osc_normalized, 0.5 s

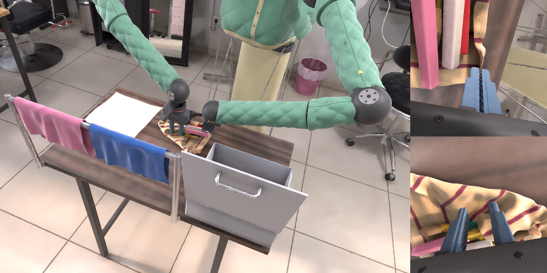R 623 7 792, 0 0 -100, 28 -96 0, 28. L 488 84 793, -49 -33 -81, -79 -23 57, 2. Camera 1330 587 1653, -62 -38 -69, -60 80 10

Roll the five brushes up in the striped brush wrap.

[0.002, -0.001, -0.092, 0.005, -0.009, -0.012, 0.49, 0.000, 0.001, 0.007, -0.023, -0.008, 0.019, 0.93]
